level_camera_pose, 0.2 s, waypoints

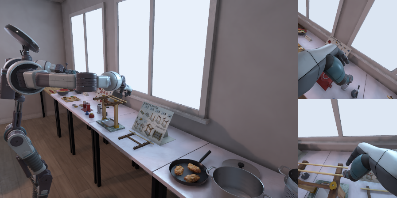R -222 429 1711, -34 81 47, 84 4 54, 9, tips 22 37 153, 23 80 155, 8 54 92. L -762 345 2153, 81 58 -8, -9 0 -100, 47, tips 21 -24 153, 30 -91 155, 6 -91 154. Base. Camera 1577, 1 26 97, 100 -3 0
R444607678466581547584504554009t500500500i500500500m500500500 L310586788581558492491500400047t500500500i500500500m500500500 B500500500

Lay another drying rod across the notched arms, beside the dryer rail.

R453613668466582546584504554010 L310586788581558492491500400046
